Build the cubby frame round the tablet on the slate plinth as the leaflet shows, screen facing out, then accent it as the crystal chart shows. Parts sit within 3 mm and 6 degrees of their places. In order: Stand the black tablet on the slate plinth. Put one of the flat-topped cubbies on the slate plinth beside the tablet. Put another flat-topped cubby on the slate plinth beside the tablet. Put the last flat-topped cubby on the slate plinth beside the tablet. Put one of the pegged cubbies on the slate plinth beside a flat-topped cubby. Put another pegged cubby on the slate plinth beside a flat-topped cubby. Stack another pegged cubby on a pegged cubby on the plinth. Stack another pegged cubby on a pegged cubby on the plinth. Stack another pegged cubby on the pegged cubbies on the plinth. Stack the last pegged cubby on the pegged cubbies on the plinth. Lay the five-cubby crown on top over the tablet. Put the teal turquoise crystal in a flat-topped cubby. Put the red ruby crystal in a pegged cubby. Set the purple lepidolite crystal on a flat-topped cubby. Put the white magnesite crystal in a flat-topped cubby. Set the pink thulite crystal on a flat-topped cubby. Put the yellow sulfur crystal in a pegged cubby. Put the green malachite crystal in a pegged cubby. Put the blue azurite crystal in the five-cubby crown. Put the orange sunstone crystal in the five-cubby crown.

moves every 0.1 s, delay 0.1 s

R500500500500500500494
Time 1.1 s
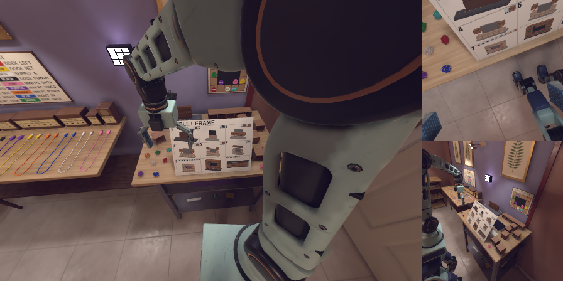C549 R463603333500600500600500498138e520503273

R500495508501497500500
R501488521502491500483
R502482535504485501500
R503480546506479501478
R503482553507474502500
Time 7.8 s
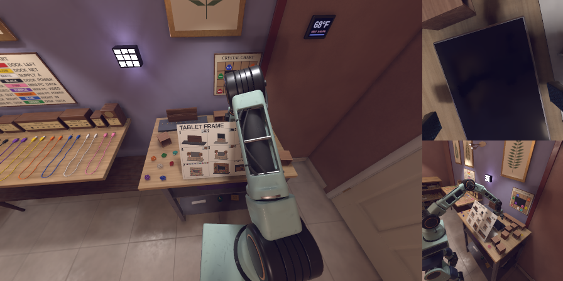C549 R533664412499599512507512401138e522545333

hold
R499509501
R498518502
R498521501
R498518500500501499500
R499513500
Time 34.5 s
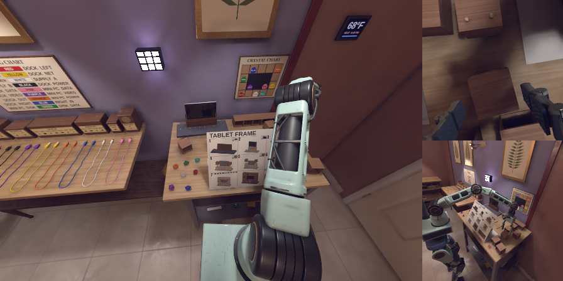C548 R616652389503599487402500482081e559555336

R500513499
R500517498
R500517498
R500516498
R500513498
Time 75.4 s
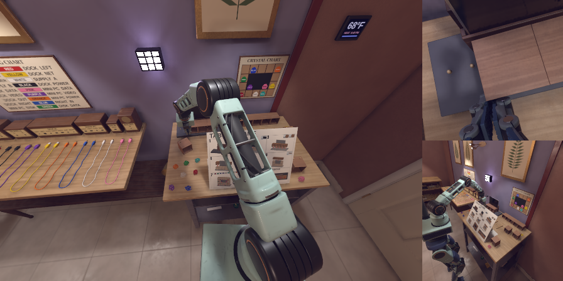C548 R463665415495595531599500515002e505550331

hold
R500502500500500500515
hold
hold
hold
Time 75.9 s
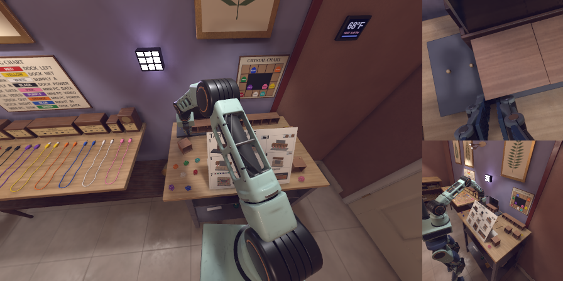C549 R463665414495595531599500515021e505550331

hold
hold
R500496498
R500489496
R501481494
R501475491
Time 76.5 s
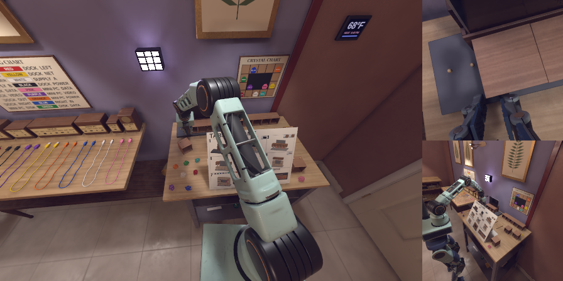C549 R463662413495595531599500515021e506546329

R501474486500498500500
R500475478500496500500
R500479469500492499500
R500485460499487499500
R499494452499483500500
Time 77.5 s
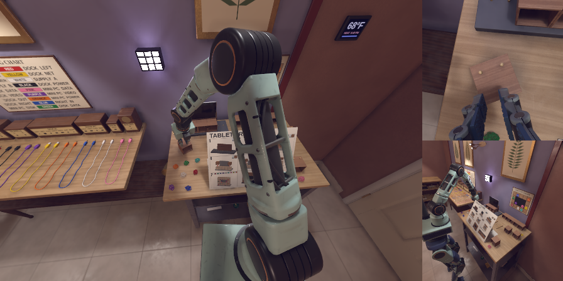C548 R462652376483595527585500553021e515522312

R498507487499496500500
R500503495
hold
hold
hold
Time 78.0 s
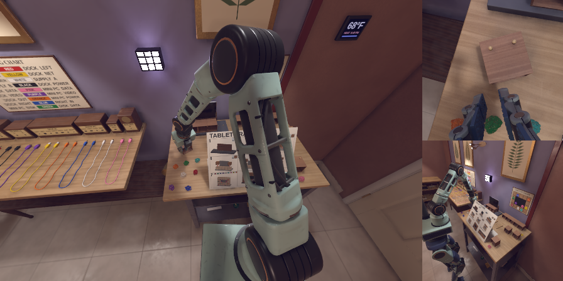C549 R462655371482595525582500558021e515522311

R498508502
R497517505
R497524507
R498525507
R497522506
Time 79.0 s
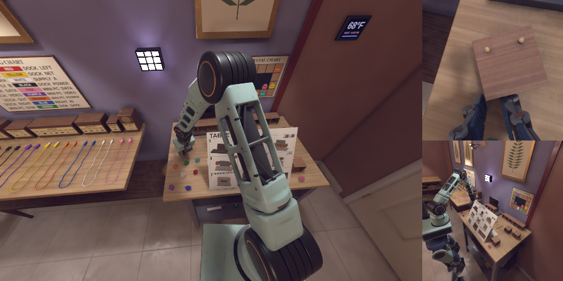C548 R460670375482595525582500558021e508532319

hold
R500500500500501500479
hold
hold
hold
hold
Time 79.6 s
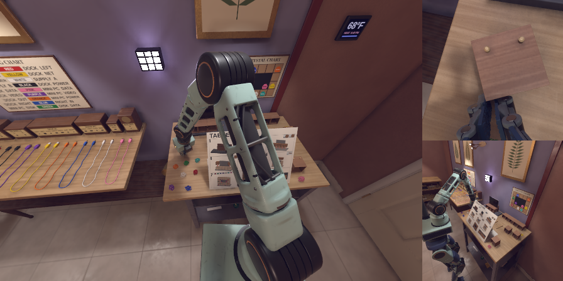C549 R460670375482595525582500557003e507532319

hold
hold
hold
R498492501
R495483503
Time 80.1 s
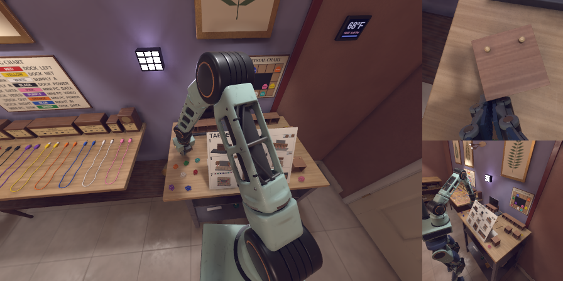C549 R459669375482595525582500557002e508531319

R489477509500504500500e504494495
R484475517500508500500e498498496
R479478527500513500500e488505500
R476483537500517500500
R478491546501519500500
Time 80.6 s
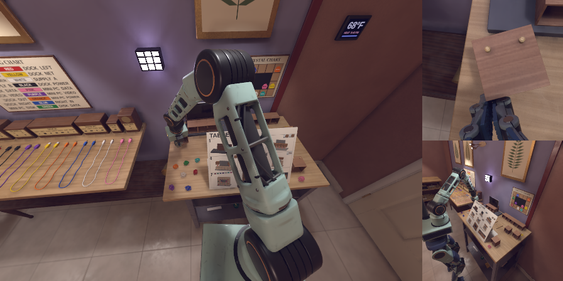C548 R452658384486595527590500544002e507531318

R482498549501520500500
R488504545501517500500
R492508539502512501500
R497509529502507501500
R500507518
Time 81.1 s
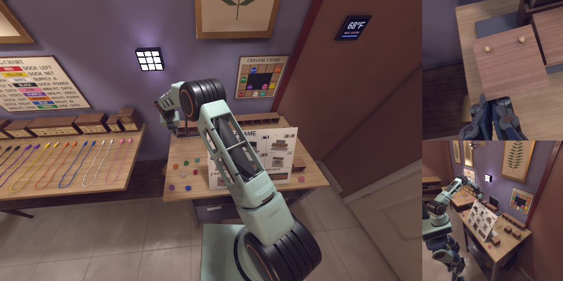C549 R444659408496595530599500515002e495551326

R501504508501501500500
R500501503
hold
hold
R503503501
R505506503500499500500
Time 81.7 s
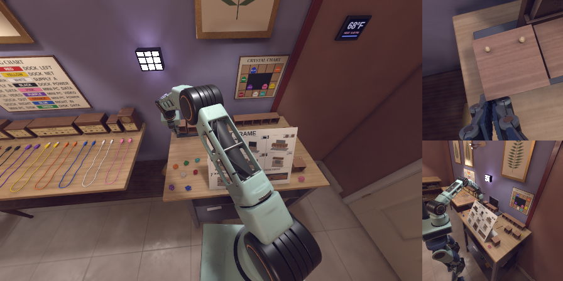C549 R444660411496595531599500514002e495553327

R505507503
R502506502
R500505500
R500505500501500500500
R500506500
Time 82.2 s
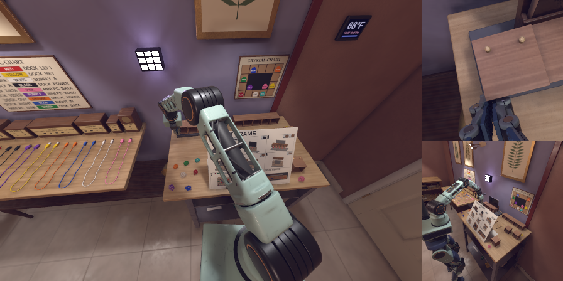C548 R446663412496595531599500515002e495555328

R500506501
hold
hold
hold
hold
R500498499498500500500
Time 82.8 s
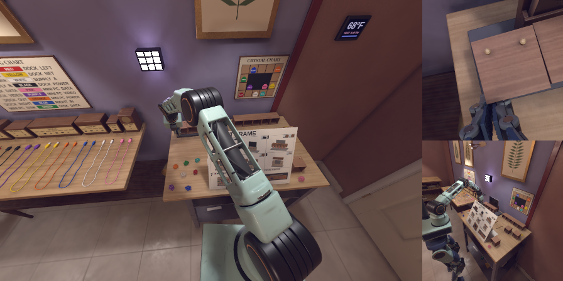C548 R446665412495595531599500515002e495555329

R500494499496500500500
R500492499495500500500
R501492498496500499500
R500498500
R500502501
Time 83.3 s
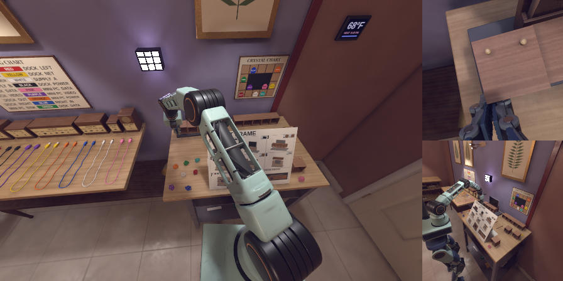C548 R446662412496597525599500515002e496557330

R500505501
R500505501
R500506500
R500506500
R500504500499500500500
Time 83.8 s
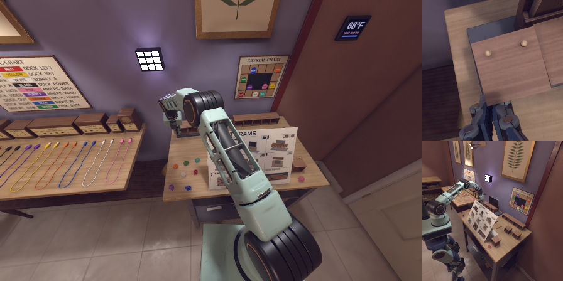C549 R446665412496597526599500515003e495559331

hold
hold
R500499500498500500500
R500496500496500499500
R500493499495501499500
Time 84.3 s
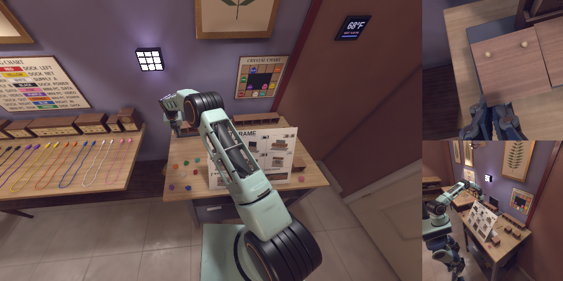C549 R446664412496597523599500515002e496561332

R499492499496501500500
R499496499498500500500
R500500501499500500500
R500503501
R500503501
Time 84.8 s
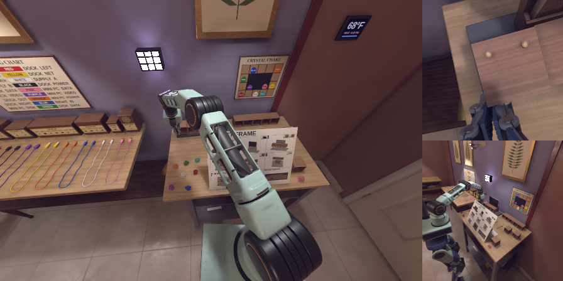C549 R446663412497598518599500514002e496563332

R500503501
hold
R499503500
R500502498
hold
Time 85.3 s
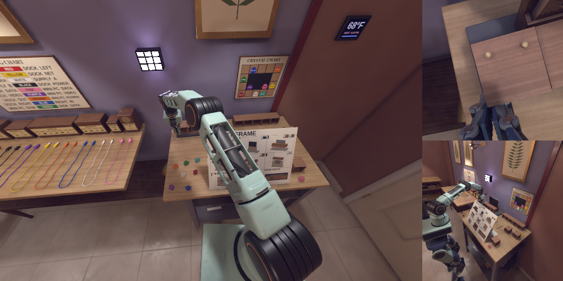C548 R446664413497598519599500514002e495564333

R501501497
R502502498
R502502499
R501502500
R500502500
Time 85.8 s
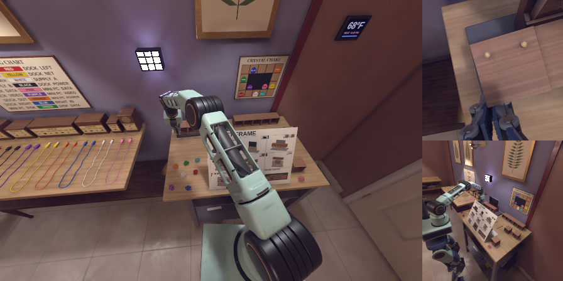C548 R446664413497598519599500515002e496564333

R499503500
hold
R499502499
R500502499
hold
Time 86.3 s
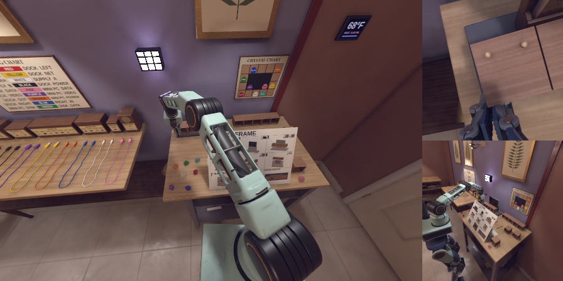C549 R446665413497598518599500514002e495565333

hold
R500500500500500500500
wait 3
R500500500500500500515
hold
hold
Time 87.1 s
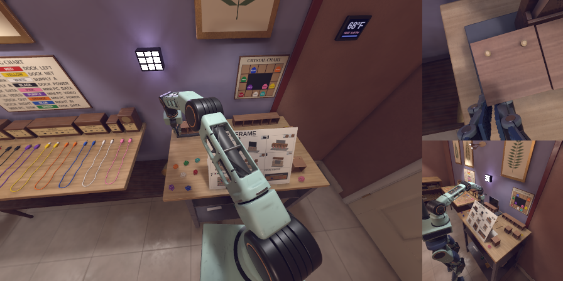C548 R446665413497598518599500514018e496565333

hold
R500497500
R500491497
R501483495
R502476494
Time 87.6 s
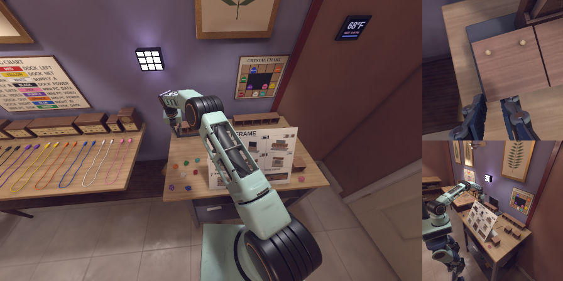C549 R446661412497598518599500514021e496561332

R507472494
R515471494499500500500
R526473493
R538477492
R547480492
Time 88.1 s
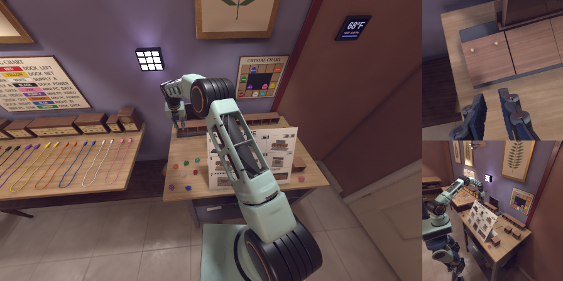C549 R457646408497598518599500515021e505545328

R553482493
R556485493500500499500
R557487493
R556488492501500500500
R557489493
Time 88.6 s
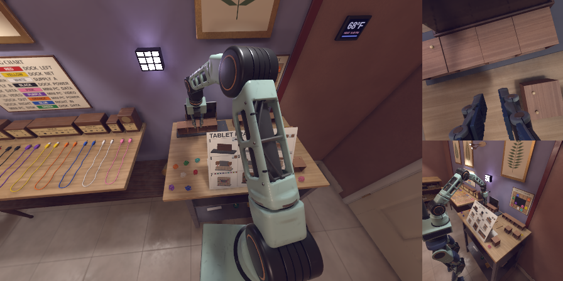C549 R487638404497598520599500515021e522528320

R558490493501500500500
R558491494501500500500
R558491494501500500500
R559492494501500499500
R558493494501500499500
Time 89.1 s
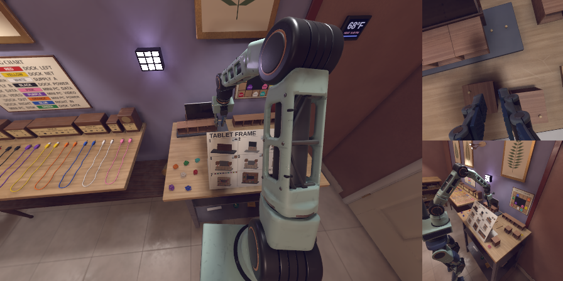C548 R519633400496597522599500515021e538519312

R558494494501500500500
R558495494501500500500e529495488
R559496494501500500500
R558496494502500500500
R559497495
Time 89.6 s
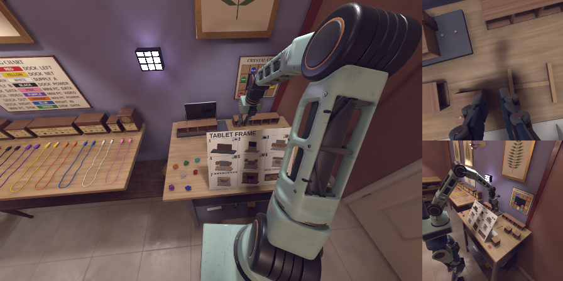C549 R551630397496597525599500515021e553516305

R558499495501500500500
R559502496501500500500
R558503496502500500500
R557505495
R558507496502501499500
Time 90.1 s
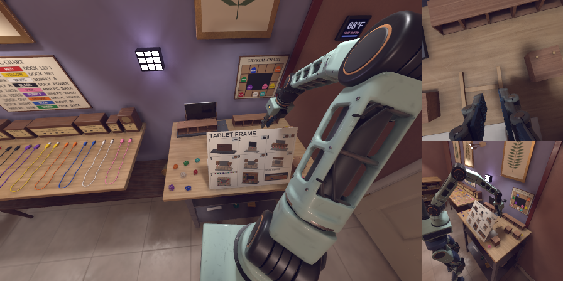C548 R583631395495596528599501515021e568520302

R557511497
R555517498502500500500
R550525500
R541531502
R529535504501500499500
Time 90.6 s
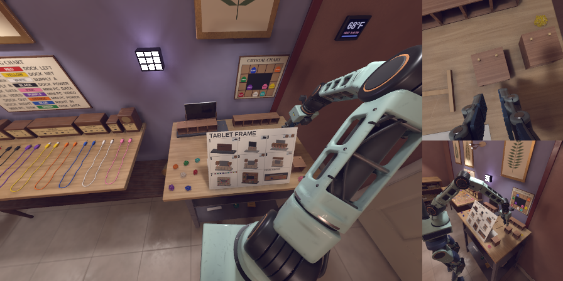C548 R608640394495595530599501515021e581528303

R518533504
R509525503
R503515503
R500506502
hold
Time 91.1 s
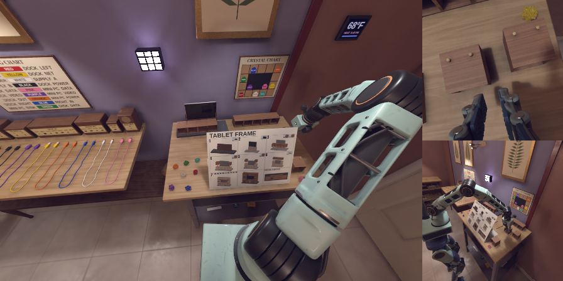C549 R616654396495595531599500515021e589539307

R500500500
hold
R500503501
R498511503
R497519505500501500500
R497525507
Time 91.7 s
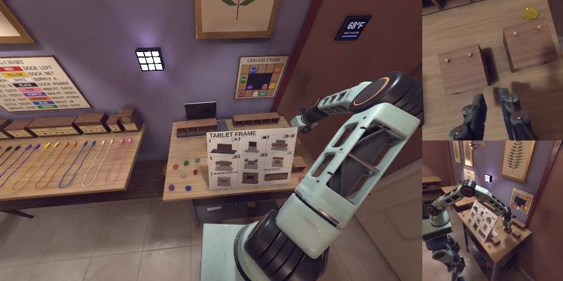C548 R615657397495595531599500515021e589541310

R498527507
R498524507
R498517505
R499509503
R500505502
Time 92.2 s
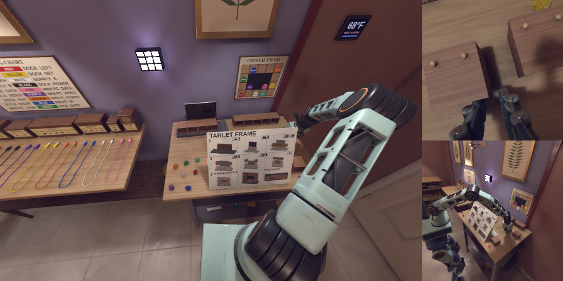C549 R614669400495595530599500515021e590549314

hold
hold
R499499500500500500479
R499500500
hold
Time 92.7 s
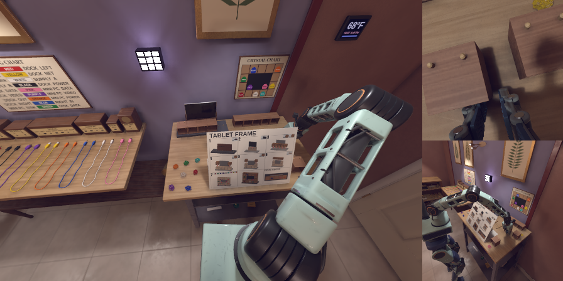C548 R614669401496595531599500514013e590549315

hold
hold
hold
R499491503
R497481508
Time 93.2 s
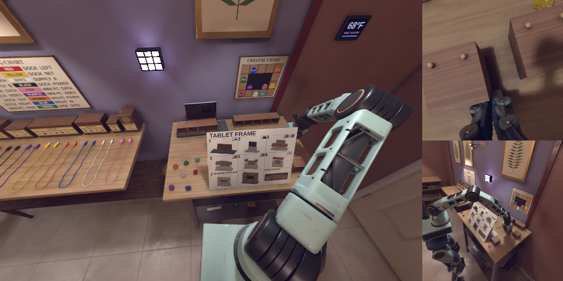C549 R614668401496595531599500514002e590549315

R492472516
R485469523
R476468529
R467470530
R458476526
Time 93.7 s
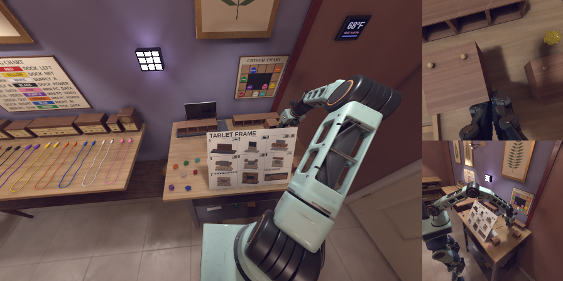C549 R603652414496595530599500514002e581544319

R452480521
R447485515
R443490510
R441496506e474488504
R441499504
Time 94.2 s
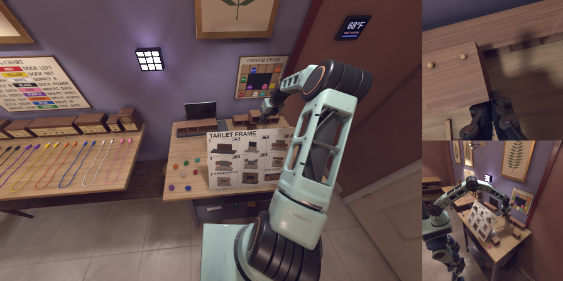C549 R574645421496595531599499514002e565537323

R441504502
R442508500
R443514500
R447518501
R453523502
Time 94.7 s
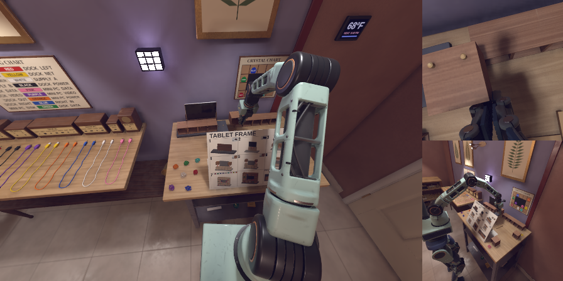C548 R543651422496595531599500514002e549536327

R461524503
R474519504
R485513503
R493506501
R498502500
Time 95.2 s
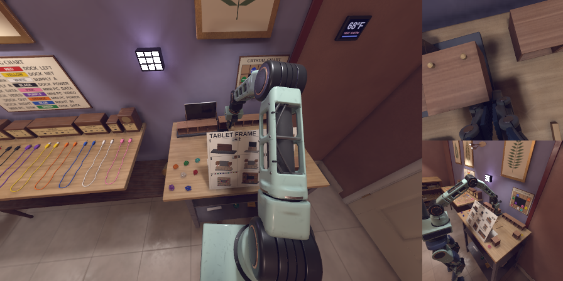C549 R530660423496595531599500514002e541541331

hold
hold
R497502500
R494505501
R494506501
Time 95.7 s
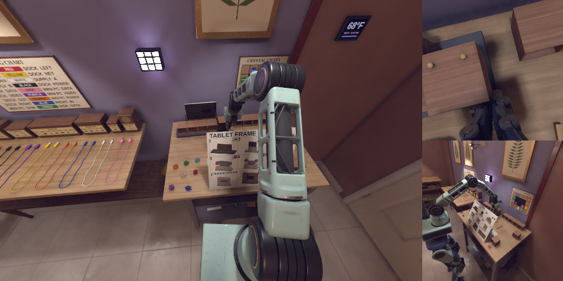C548 R529661423496595530599500515002e541541332

R496505501501501500500
R498503501
R499504500
R500505500
R500505500
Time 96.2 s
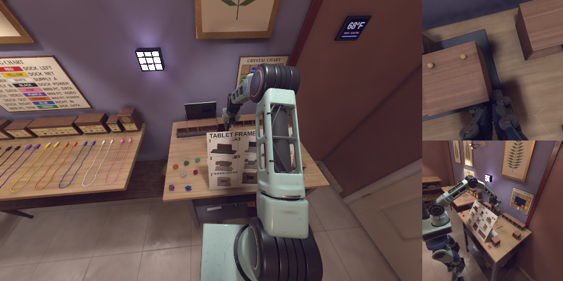C549 R527663424496595532599500514002e539543333

R500505500
R500505500
hold
hold
R500502500499500500512
